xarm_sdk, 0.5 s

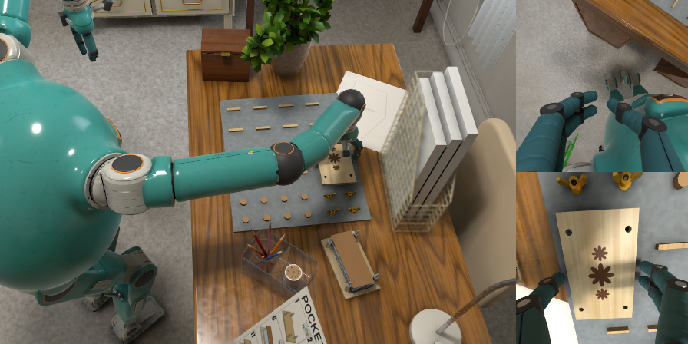R 641 -387 35, 0 0 -100, -77 64 0, 107, tips 0 -63 145, 12 61 147, -12 62 147. L 253 149 321, 0 1 -100, -26 -97 0, 14, tips 0 16 146, 12 -14 147, -12 -14 147. Base. Camera -173 -789 1271, 42 35 -84, 70 -71 5
right.set_servo_cartesian([640.9, -387.2, 35.0, 179.8, -0.2, -129.9])
right.set_gripper_position(720)
right.move_thumb(0.0, -62.5, 145.5)
right.move_index(11.5, 61.1, 147.0)
right.move_middle(-11.5, 61.5, 146.7)
left.set_servo_cartesian([252.9, 148.7, 320.7, -179.8, 0.3, -14.9])
left.set_gripper_position(91)
left.move_thumb(0.0, 16.2, 145.6)
left.move_index(11.5, -14.4, 146.6)
left.move_middle(-11.5, -14.4, 146.6)
base.move(0.0, 0.0, 0.0)

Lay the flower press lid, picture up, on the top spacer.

right.set_servo_cartesian([641.6, -387.7, 27.2, 180.2, -0.4, -130.0])
right.move_thumb(0.0, -62.3, 145.4)
right.move_index(11.5, 61.5, 147.0)
right.move_middle(-11.5, 61.9, 146.7)
left.set_servo_cartesian([253.1, 148.4, 320.8, -179.8, 0.3, -14.9])
left.set_gripper_position(96)
left.move_thumb(0.0, 17.1, 145.8)
left.move_index(11.5, -15.5, 146.5)
left.move_middle(-11.5, -15.5, 146.5)
base.move(0.0, -0.1, 0.0)
